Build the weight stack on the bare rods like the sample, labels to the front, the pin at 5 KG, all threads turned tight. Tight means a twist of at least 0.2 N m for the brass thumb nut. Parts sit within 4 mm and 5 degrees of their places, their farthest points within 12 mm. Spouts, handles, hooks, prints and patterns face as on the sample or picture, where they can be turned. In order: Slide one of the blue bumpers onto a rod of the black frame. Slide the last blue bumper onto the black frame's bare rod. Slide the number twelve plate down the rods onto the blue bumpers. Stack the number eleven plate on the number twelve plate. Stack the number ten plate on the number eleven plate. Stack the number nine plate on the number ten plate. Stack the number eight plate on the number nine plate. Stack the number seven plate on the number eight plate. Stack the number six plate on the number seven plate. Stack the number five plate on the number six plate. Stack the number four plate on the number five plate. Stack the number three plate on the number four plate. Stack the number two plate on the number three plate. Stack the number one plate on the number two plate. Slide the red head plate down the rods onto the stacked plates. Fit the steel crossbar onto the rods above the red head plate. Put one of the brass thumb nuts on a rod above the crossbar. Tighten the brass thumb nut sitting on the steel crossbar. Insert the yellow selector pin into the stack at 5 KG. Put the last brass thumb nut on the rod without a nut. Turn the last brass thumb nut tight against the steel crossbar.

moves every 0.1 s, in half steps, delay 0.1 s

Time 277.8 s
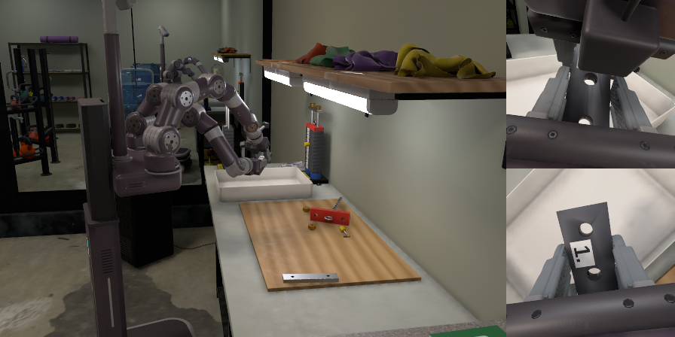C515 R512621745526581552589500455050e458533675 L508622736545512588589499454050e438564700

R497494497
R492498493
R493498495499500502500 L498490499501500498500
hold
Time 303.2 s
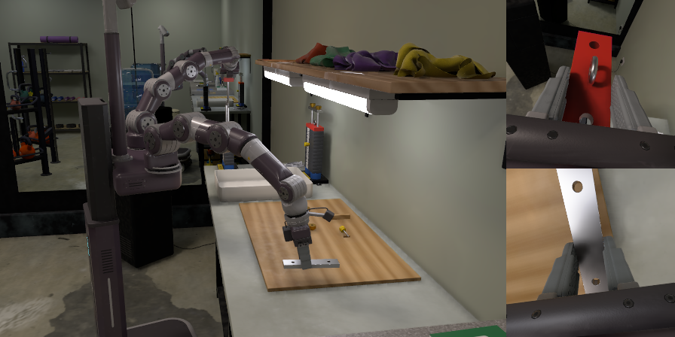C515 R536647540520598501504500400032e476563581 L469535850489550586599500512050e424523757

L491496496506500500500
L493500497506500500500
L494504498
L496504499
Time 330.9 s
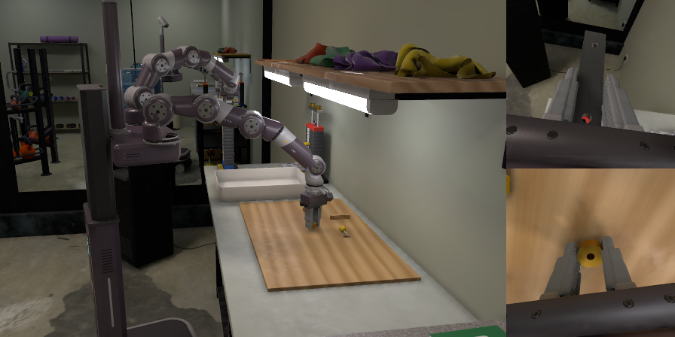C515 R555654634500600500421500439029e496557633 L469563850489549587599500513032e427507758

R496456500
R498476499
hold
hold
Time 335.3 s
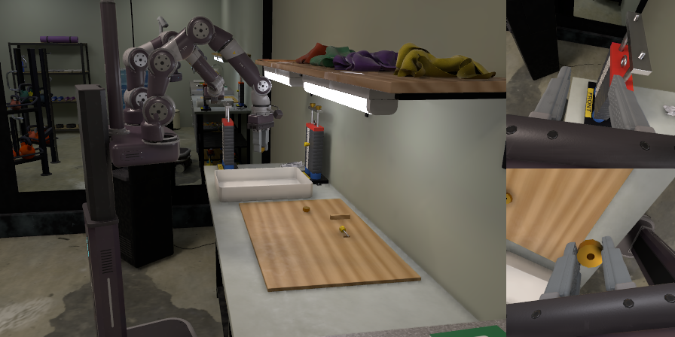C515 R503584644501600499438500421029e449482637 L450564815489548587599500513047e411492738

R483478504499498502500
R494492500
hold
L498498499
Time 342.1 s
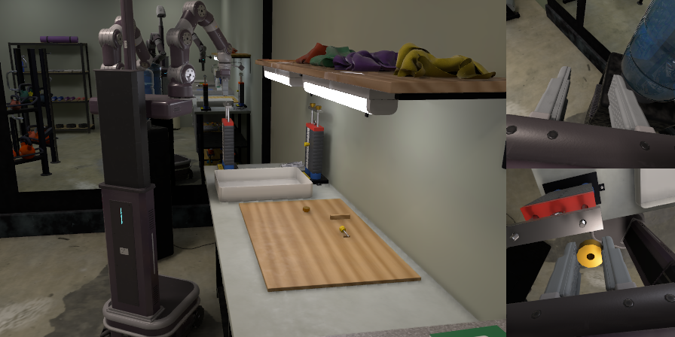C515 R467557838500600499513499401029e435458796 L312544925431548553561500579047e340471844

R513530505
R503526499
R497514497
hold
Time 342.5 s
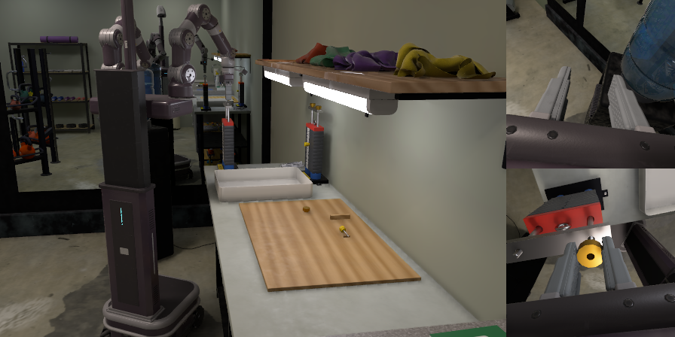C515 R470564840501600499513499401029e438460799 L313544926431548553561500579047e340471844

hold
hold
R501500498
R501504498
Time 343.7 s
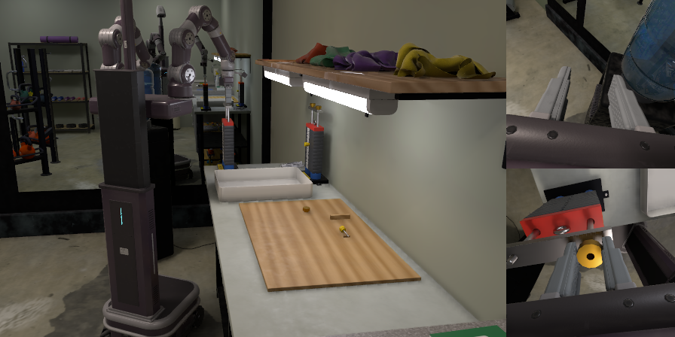C515 R470566840501600500513499401027e439461800 L312544926431548553561500579047e340471844

hold
hold
hold
hold
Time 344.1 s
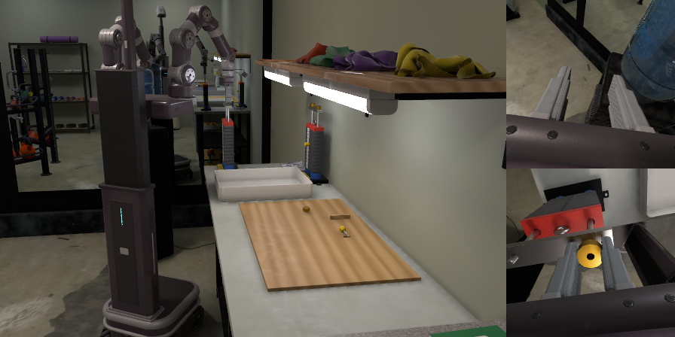C515 R470566840501600500514499401027e439461800 L313544926431548553561500579047e340471844

R498502499
R498508499
R499510497
R499510497
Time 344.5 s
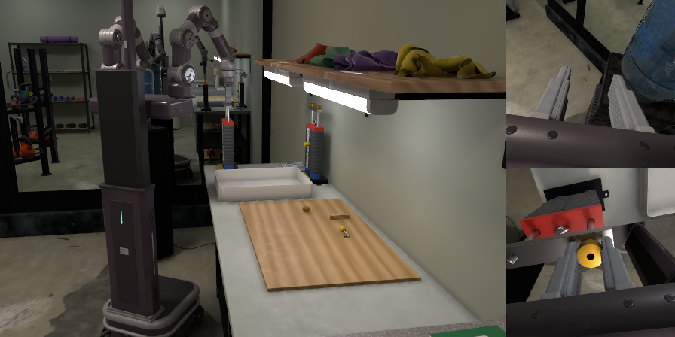C515 R470567840501600499514499401027e439462801 L312544926431548553561500579047e340471844

R499506497
R499498497
R501498498
hold
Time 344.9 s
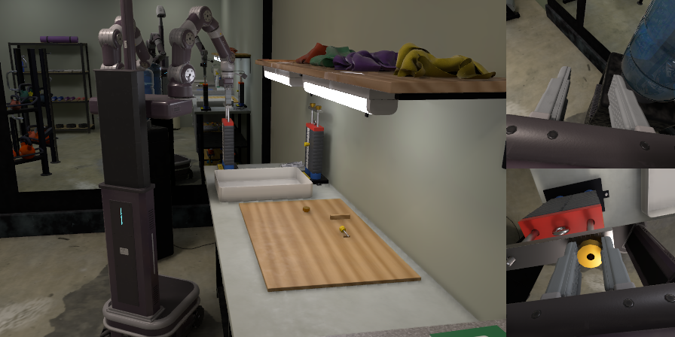C515 R470568840501600499514499401027e439462801 L313544926431548553561500579047e340471844

hold
hold
hold
R501498498500548500507
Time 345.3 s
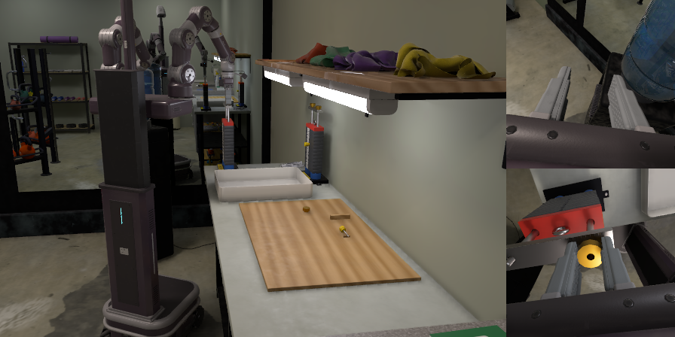C515 R470568840501600500514499401027e439462801 L312544926431548553561500579047e340471844

R501500498500596500500
R499500497501616498500
R499500497501618498500
R499500497501618498500
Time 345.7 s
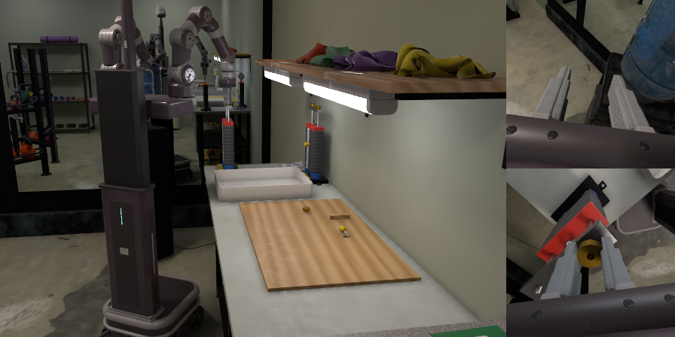C515 R470568840501600500441500420028e439462801 L312544926431548553561500579047e340471844

R499500497500618500500
R499500497501618498500
R499500497501618498500
R499500497501618498500
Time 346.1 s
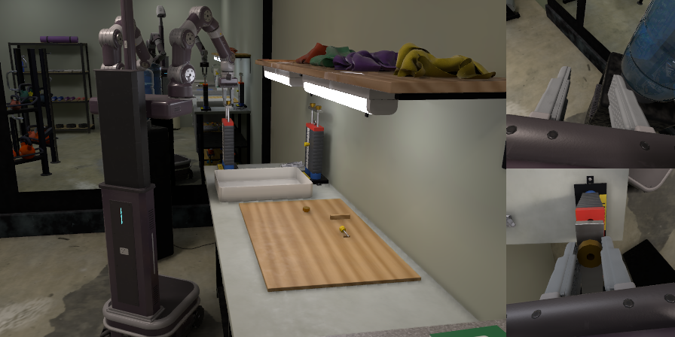C515 R470568840501600499400501493028e439462801 L313544926431548553561500579047e340471844

R499500497501618498500
R499500497501618498500
R499500497501618498500
R498500499501618498500
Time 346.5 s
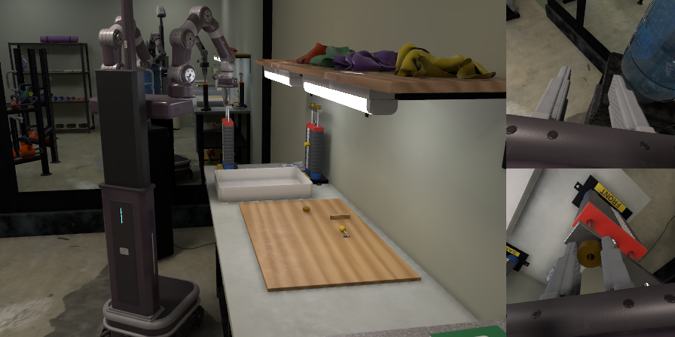C515 R470568840501600499431501572028e439462801 L313544926431548553561500579047e340471844

R498500499501618498500
R498500499501618498500
R498500499501618498500
R498500499501618498500
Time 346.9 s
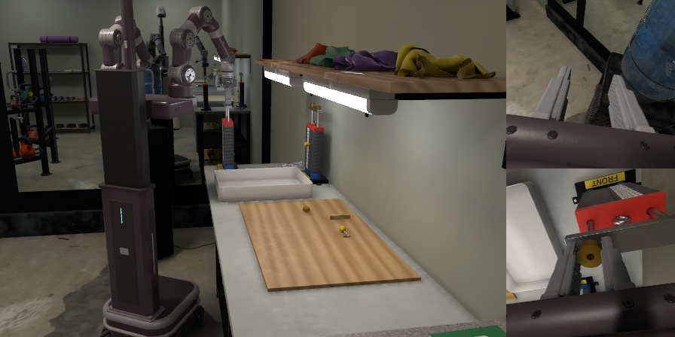C515 R470568840501600500510500599028e439462801 L313544926431548553561500579047e340471844

R498500499501618498500
R500500500501618498500
R500500500501618498500
R500500500501618498500
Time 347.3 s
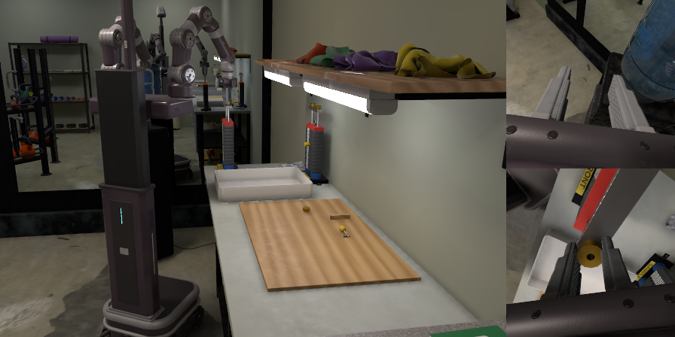C515 R470568840501600499583500556028e439462802 L313544925431548553561500579047e340471844

R500500500501616498500
R500500500501618498500
R501500498501610498500
R501500498501570498500
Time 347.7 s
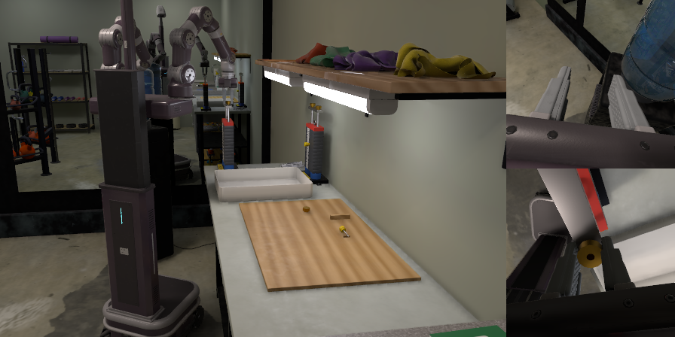C515 R470568840500600500597500476028e440462802 L312544925431548553561500579047e340471844

hold
R500500500501504498500
hold
hold
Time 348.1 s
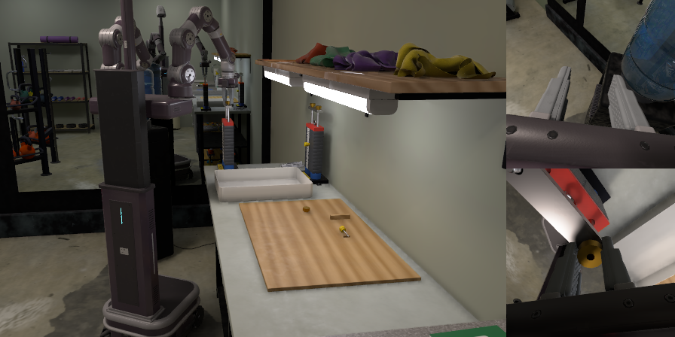C515 R470568840501600500593499464028e439462802 L312544925431548553561500579047e340471844

R501500498500450500511
R499500497500402500500
R499500497500382500500
R499498497500380500500
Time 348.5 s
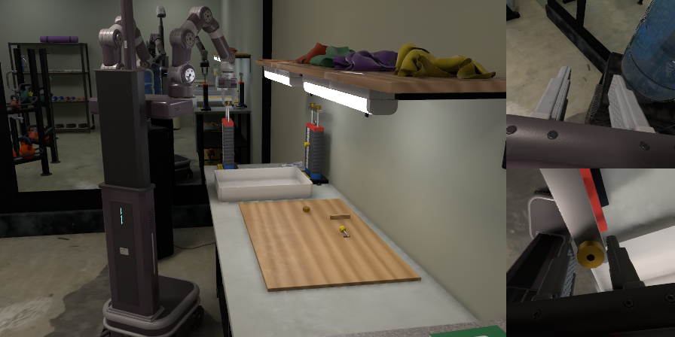C515 R470568840501600499598499520039e439462802 L313544926431548553561500579047e340471844

R499498497499380502500
R499498497499382502500
R499498497501382503500
R499498497501380503500
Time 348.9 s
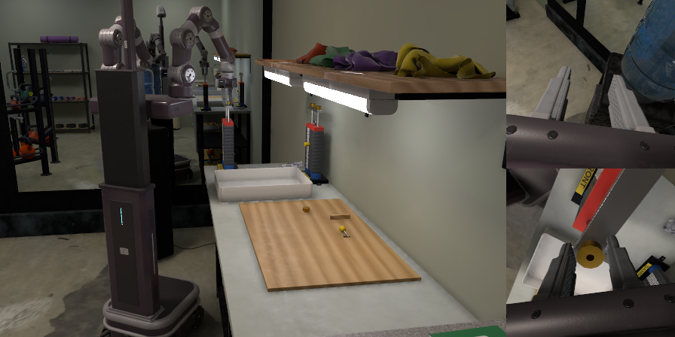C515 R470568840501600500547500588039e439462801 L313544926431548553561500579047e340471844

R499498497500380500500
R499500497500380500500
R499500497499382502500
R499498497499382502500
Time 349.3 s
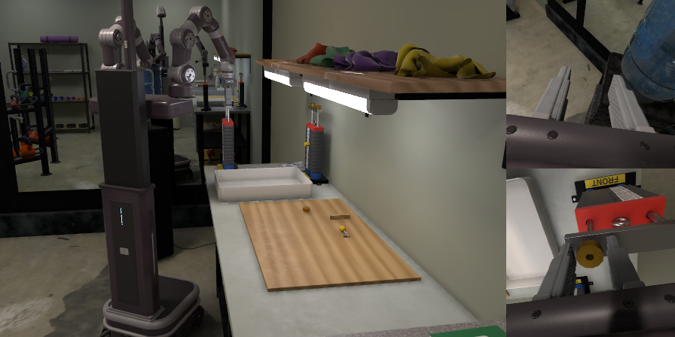C515 R470568840501600500462501592039e440462802 L313544926431548553561500579047e340471844

R499498497500380500500
R499498497500380500500
R499498497499380502500
R499498497499380502500
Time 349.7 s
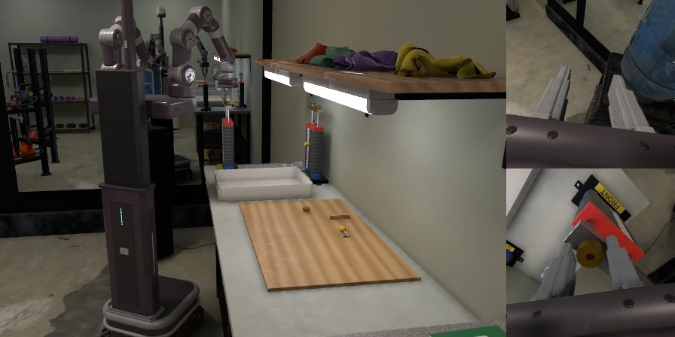C515 R470568840501600500404501529039e439462802 L313544926431548553561500579047e340471844

R501498498500382500500
R501498498500382500500
R499498497500380500500
R499500497499380502500
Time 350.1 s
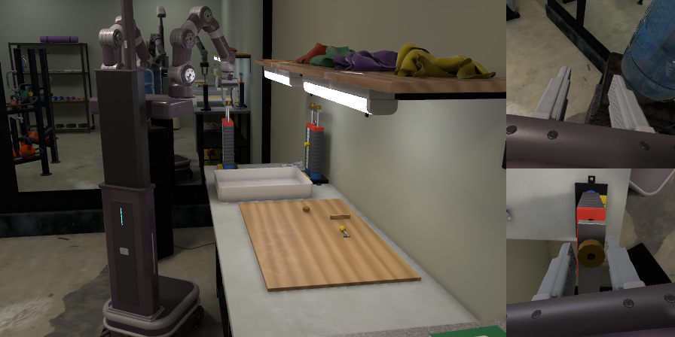C515 R470568840501600500417501445039e439462801 L313544926431548553561500579047e340471844

R499500497499382502500
R499498497500380500500
R499498497502380501500
R499498497501380503500
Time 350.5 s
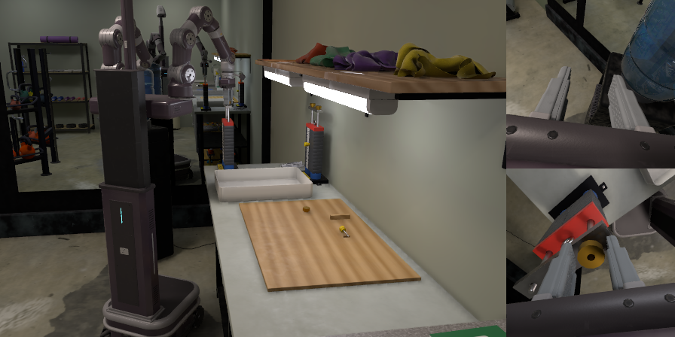C515 R470568840501600500490500401039e440462802 L313544926431548553561500579047e340471844

R499498497499382502500
R498498499500390500500
R498498499500430500500
R499498497500474500500
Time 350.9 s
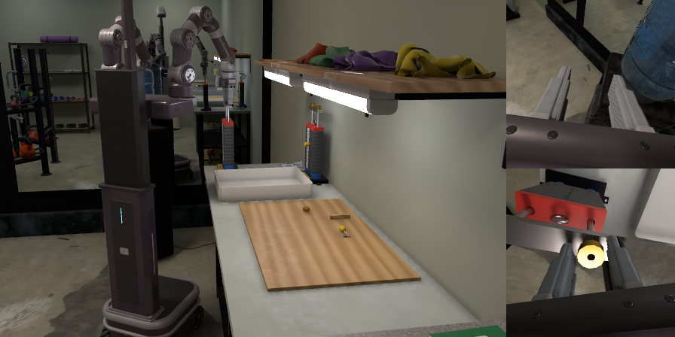C515 R470568840501600499559499419039e440462802 L313544926431548553561500579047e340471844

hold
hold
hold
hold
R499500497501548498487
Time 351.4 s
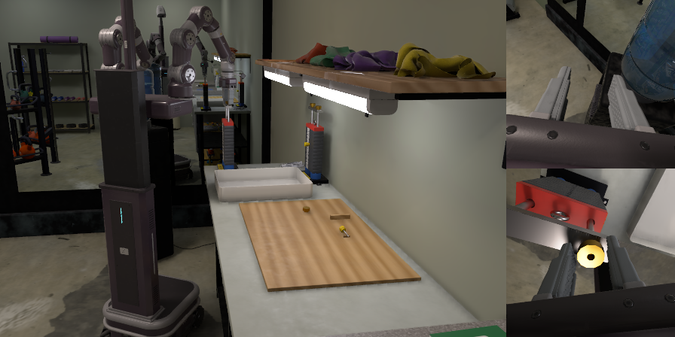C515 R470568840501600499560499420039e440462802 L313544926431548553561500579047e340471844

R499500497501596498500
R499500497500618500500
R499500497500620500500
R498500499501620498497
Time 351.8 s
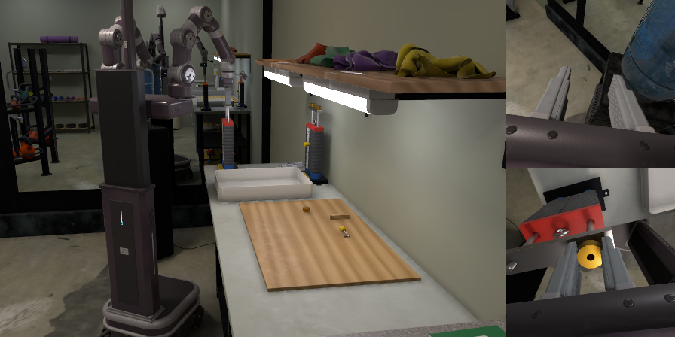C515 R470568840501600500497500400028e440462802 L313544926431548553561500579047e340471844

R498500499501620498500
R498500499501618498500
R498500499500618500500
R498500499500620500500
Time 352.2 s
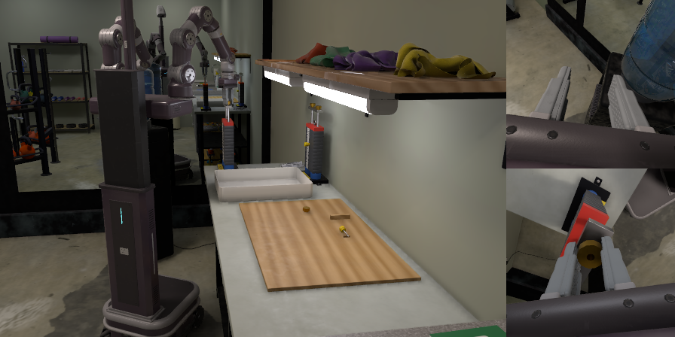C515 R470568840501600500421501438028e440462802 L313544925431548553561500579047e340471844

R498500499501620498500
R500500500501620498500
R500500500500618500500
R500500500501620498500
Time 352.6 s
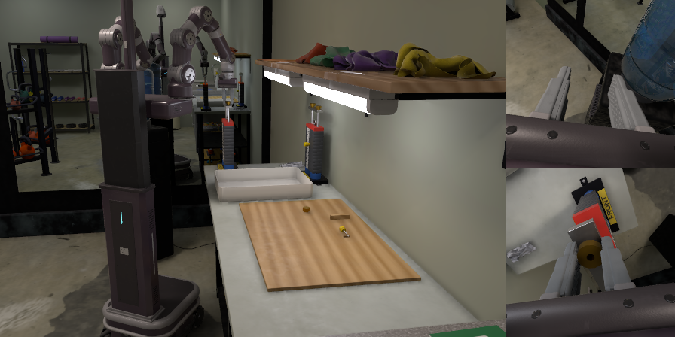C515 R470568840501600499405501532028e440462802 L312544925431548553561500579047e340471844

R500500500501620498500
R500500500501620498500
R500500500501618498500
R500500500501618498500
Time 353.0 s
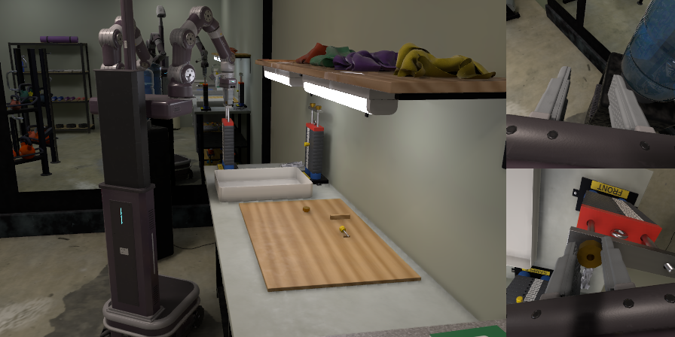C515 R470568840501600499464501593028e440462802 L312544925431548553561500579047e340471844

R501500498501620498500
R501500498501620498500
R501500498501620498500
R501500498501620498500
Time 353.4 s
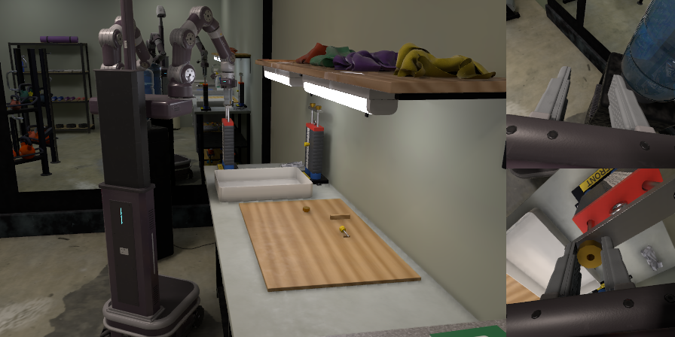C515 R470569840501600499550500587028e440462802 L312544926431548553561500579047e340471844

R501500498501618498500
R501500498501618498500
R501500498501620498500
R499500497501620498500
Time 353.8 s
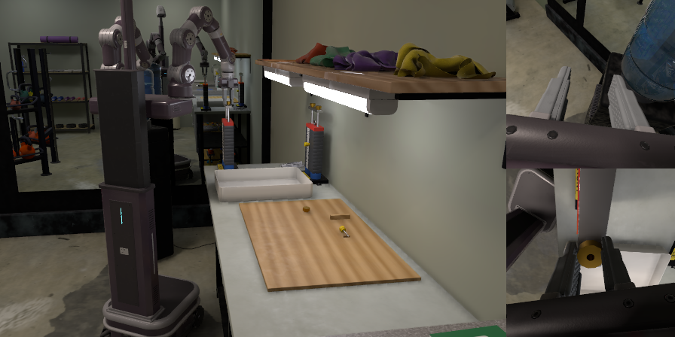C515 R470569840500600500598500517028e440462802 L312544926431548553561500579047e340471844

R499500497501610498500
R499498497501570498500
hold
R499498497500504500500
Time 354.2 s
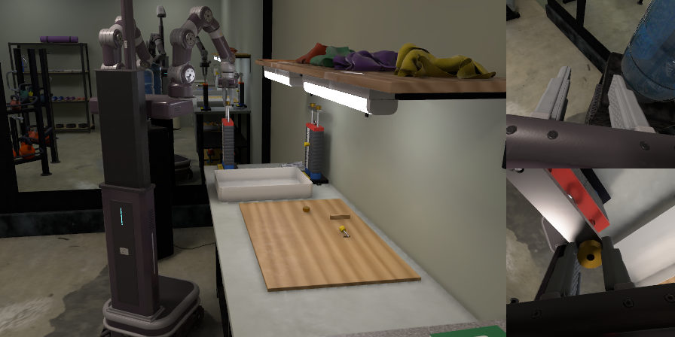C515 R470569840501600500594499465028e440462802 L313544926431548553561500579047e340471844

hold
hold
R499498497500452500511
R499498497500402500500
R499498497500382500500
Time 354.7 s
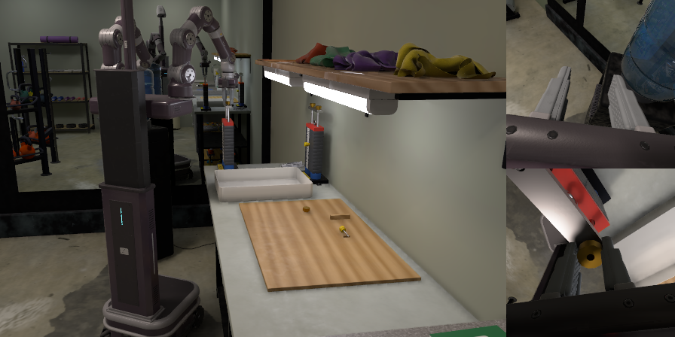C515 R470569840501600500599499487039e440462802 L313544926431548553561500579047e340471844

R501498498500382500500
R501500498500382500500
R499500497499380502500
R499498497499380502500
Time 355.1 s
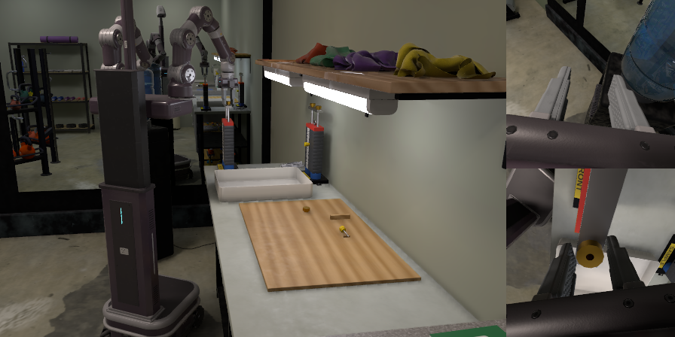C515 R470569840501600500573499568039e440462802 L313544926431548553561500579047e340471844

R498498499499382502500
R499498497499382502500
R499498497499380502500
R499500497502380501500
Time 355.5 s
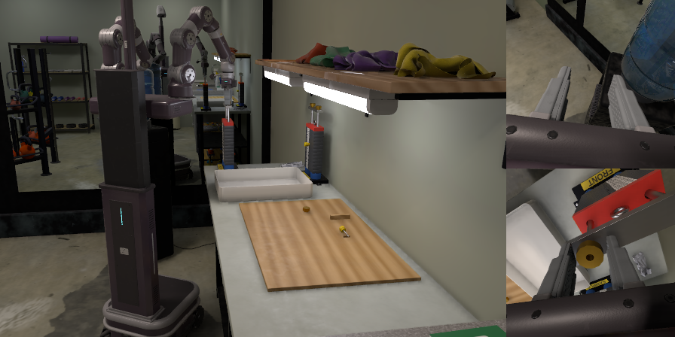C515 R470569840501600499494501600039e440462802 L313544926431548553561500579047e340471844

R499500497502382501500
R499498497499382502500
R499498497499380502500
R499498497500380500500
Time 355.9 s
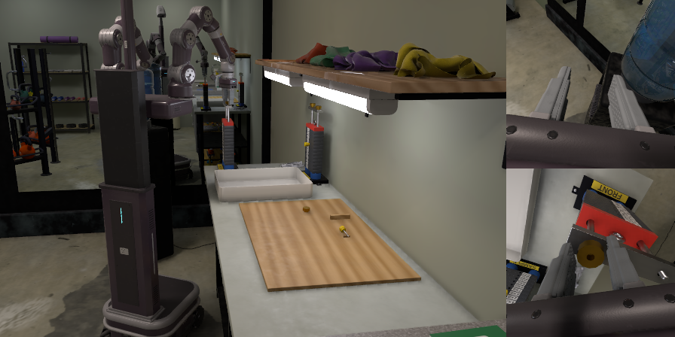C515 R470569840501600500420501559039e440462802 L313544926431548553561500579047e340471844

R499498497500382500500
R499498497500382500500
R499500497500382500500
R499500497499380502500
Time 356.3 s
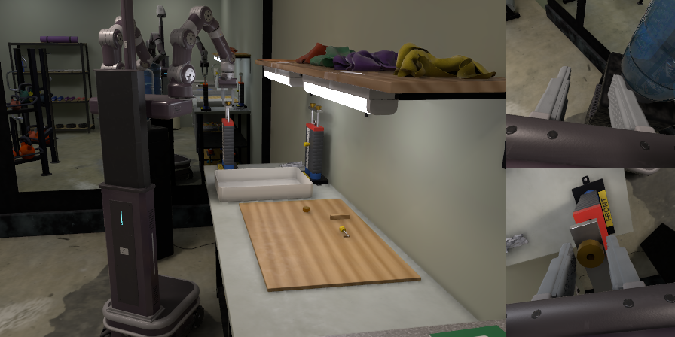C515 R470569840501600500403501476039e440462802 L313544926431548553561500579047e340471844

R498498499499380502500
R500498500500382500500
R501498498500382500500
R499498497500382500500
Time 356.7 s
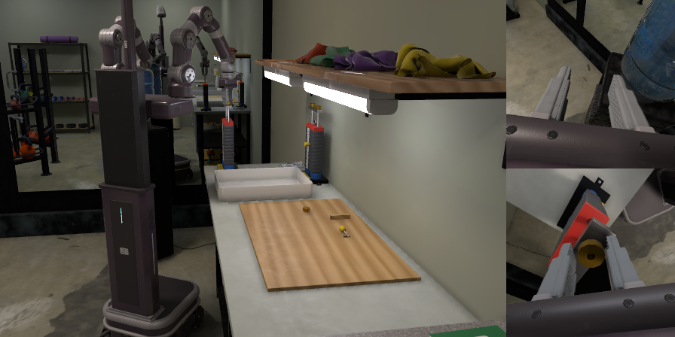C515 R470569840501600499456500410039e440462802 L313544926431548553561500579047e340471844

R499498497500380500500
R499498497499380502500
R499498497499388502500
R499498497502430501500
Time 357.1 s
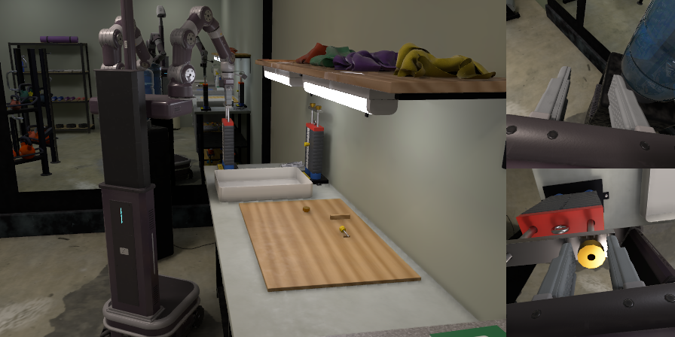C515 R470569840501600499541499409039e440462802 L312544926431548553561500579047e340471844

R499498497502474501500
hold
hold
R499500497500550500487
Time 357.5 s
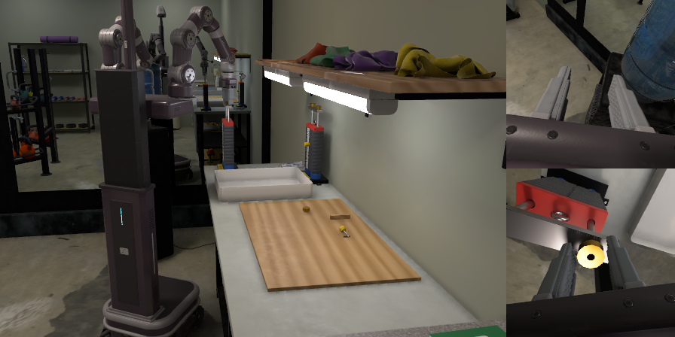C515 R470569840501600500560499420039e440462802 L313544926431548553561500579047e340471844

R499500497501600498500
R499498497501620498500
R499498497500618500500
R499498497500618500497
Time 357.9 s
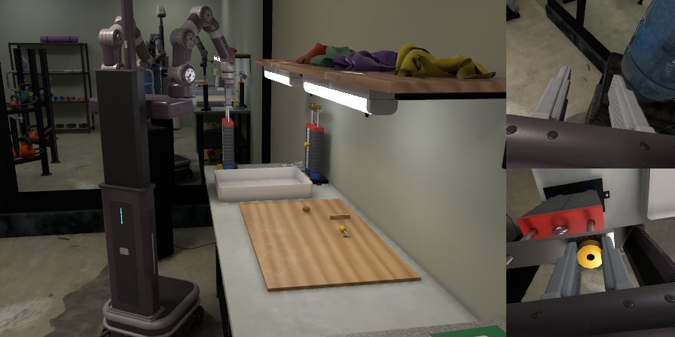C515 R470569840501600500496500400028e440462802 L313544926431548553561500579047e340471844

R499498497499620497500
R499498497499620497500
R498500499500620500500
R498500499500620500500
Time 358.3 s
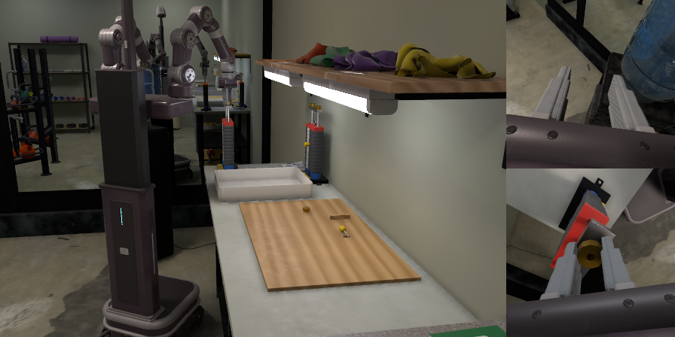C515 R470569840501600499420501440028e440462802 L313544926431548553561500579047e340471844

R498500499501618498500
R501500498501618498500
R501498498501620498500
R501498498501620498500
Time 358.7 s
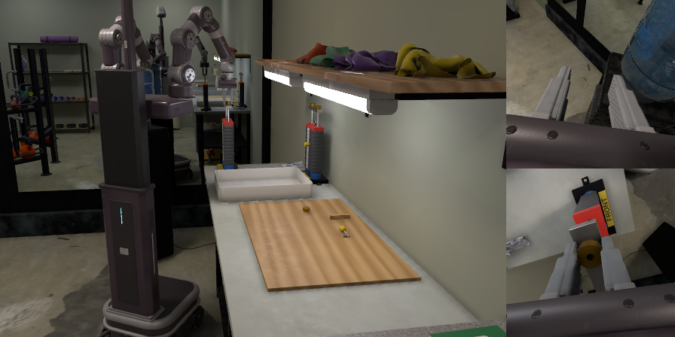C515 R470569840501600499403501523028e440462802 L312544926431548553561500579047e340471844

R499498497501620498500
R499500497501620498500
R499500497501620498500
R499500497501620498500
